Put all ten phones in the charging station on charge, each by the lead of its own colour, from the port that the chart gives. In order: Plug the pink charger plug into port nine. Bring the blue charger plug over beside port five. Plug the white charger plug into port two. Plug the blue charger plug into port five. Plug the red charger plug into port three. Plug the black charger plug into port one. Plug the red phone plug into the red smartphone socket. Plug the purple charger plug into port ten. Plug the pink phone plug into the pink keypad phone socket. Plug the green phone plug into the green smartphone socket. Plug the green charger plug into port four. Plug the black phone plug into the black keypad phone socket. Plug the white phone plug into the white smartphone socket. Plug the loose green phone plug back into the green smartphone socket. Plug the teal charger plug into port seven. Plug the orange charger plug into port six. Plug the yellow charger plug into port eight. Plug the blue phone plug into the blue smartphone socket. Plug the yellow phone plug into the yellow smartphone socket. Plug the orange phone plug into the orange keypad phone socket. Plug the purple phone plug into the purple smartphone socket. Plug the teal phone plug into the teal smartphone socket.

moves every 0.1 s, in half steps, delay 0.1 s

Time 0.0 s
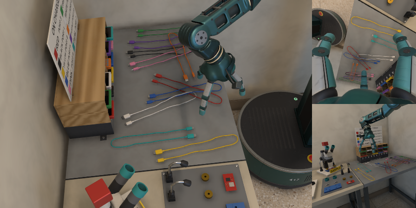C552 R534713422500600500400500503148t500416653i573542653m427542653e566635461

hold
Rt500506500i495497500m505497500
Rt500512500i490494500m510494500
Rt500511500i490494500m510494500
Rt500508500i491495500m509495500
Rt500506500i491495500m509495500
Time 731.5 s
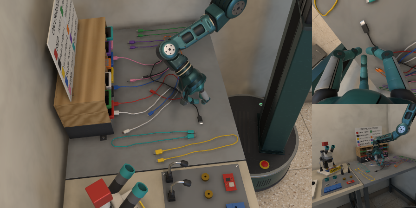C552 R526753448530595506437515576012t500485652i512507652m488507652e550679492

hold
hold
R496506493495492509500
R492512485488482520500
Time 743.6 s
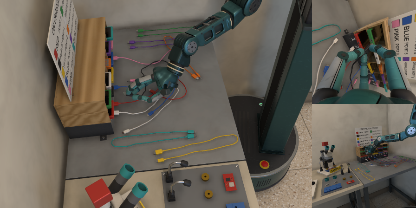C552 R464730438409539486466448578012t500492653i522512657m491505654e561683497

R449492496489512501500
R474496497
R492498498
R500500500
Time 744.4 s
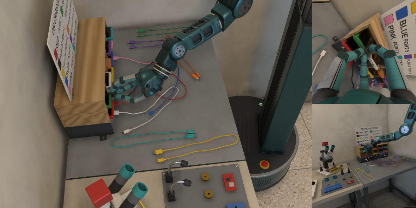C552 R455728437408537491473454584012t500492653i522512657m491505654e556682494

Re505524504
Re505534504
Re505536504
Re505540504
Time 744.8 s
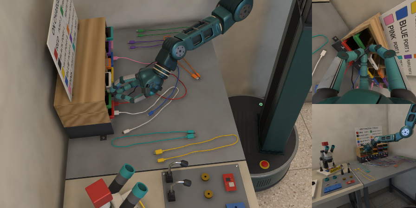C552 R455728437408537491473454584012t500492653i522512657m491505654e557688495

Re504540501
Re502540501
Re502536501
R500500500e500530500
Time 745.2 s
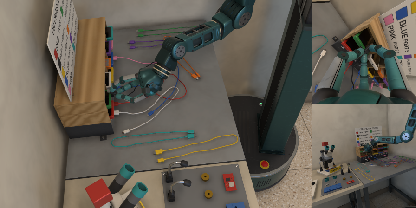C552 R455728437408537491473454584012t500492653i522512657m491505654e558696495

Re500522500
R500502500
hold
hold
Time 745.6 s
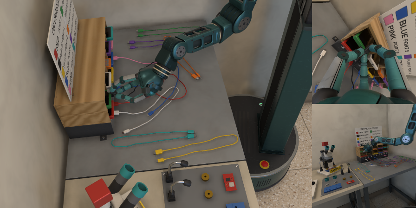C552 R455728437408537491473454584012t500492653i522512657m491505654e558699495

hold
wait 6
R500496500501502498500
R500492500501502496500
R492492498
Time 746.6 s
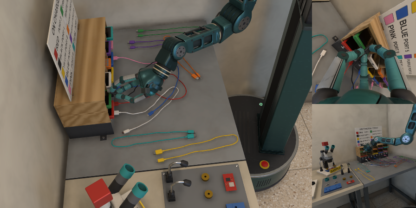C552 R455727437408539492473454584012t500492653i522512657m491505654e557699495

R484494498
R486490498
R496486501
R504484501
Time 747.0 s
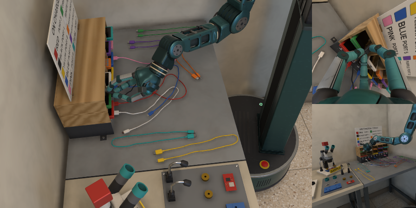C552 R453725437408539492473454584011t500492652i520511656m491505654e556698494

R506484502t500499500m502499498
R506484500
R506486500t500497501m501499498
R504486501t500499501
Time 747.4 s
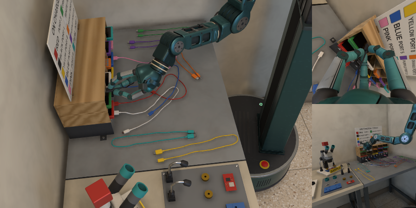C552 R454722437408539492473454584009t500491652i518511656m493504652e556698494

R504488501m501500500
R502490501t500501500m500500501
hold
R500498500
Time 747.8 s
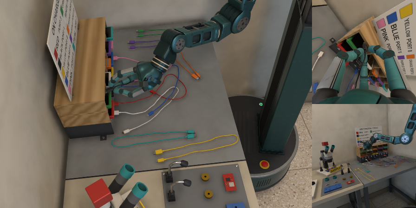C552 R455720437408539492473454584010t500491653i518511656m492504653e556698494

hold
hold
hold
hold
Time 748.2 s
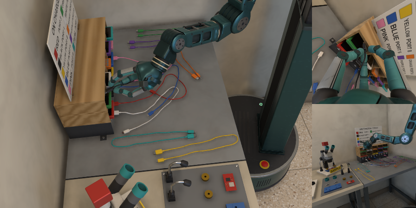C552 R455720437408539492473454584010t500491653i518511656m492504653e556698494

hold
hold
hold
R500498500499492496500
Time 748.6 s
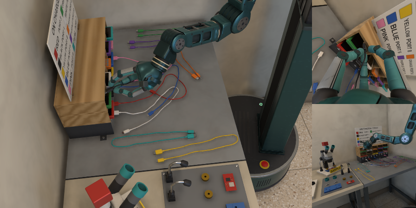C552 R455720437408539491472454584010t500491653i518511656m492504653e556698494

R499498502500486492500
R497498503502482492500
R498500501502482492500
R498498501501482490500
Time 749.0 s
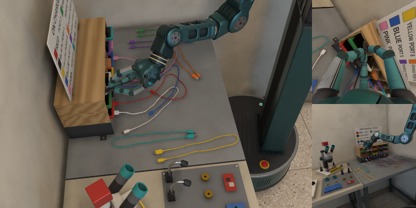C552 R455720437412544481460455580009t500491653i518511656m492504653e554698495

R498498501503484490500
R499498502502490494500
hold
hold
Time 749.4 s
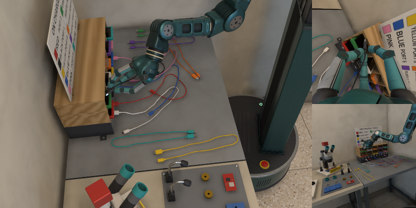C552 R455720437416548475452456576009t500491653i518511656m492504653e552697496

hold
hold
hold
hold
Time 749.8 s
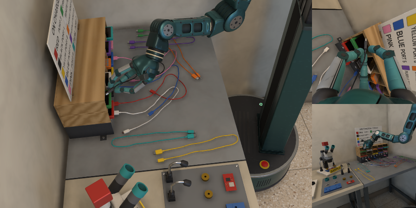C552 R455720437416548475452456576009t500491653i518511656m492504653e552697496

hold
hold
hold
hold
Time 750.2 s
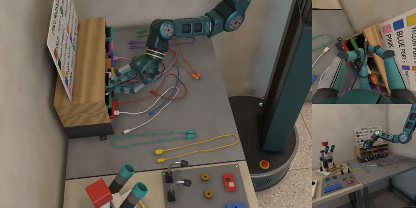C552 R455720437416548475452456576009t500491653i518511656m492504653e552697496

R500506500
R502512501
R502518499
R501518496
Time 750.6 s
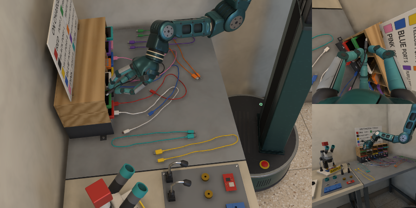C552 R455722437416548475452456576009t500491653i518511656m492504653e552697496

R496514493
R491508489
R487504486
R489500487
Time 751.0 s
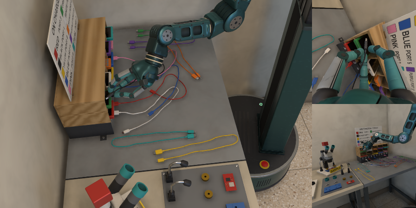C552 R453724435416548475452456576009t500491653i518511656m492504653e551697494

R494498486
R500498485
R501496488
R503494488
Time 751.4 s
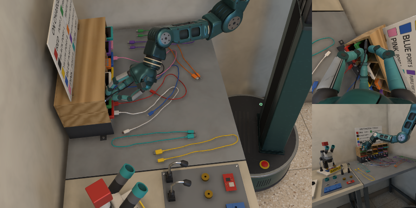C552 R453724432416548475452456576009t500491653i518511656m492504653e549696493

R505494489
R505496489
R505496491
R504496493
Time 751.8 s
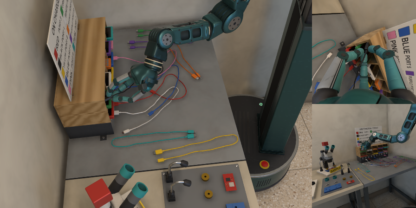C552 R454723430416548475452456576009t500491653i518511656m492504653e549696492

hold
R501498498
hold
hold
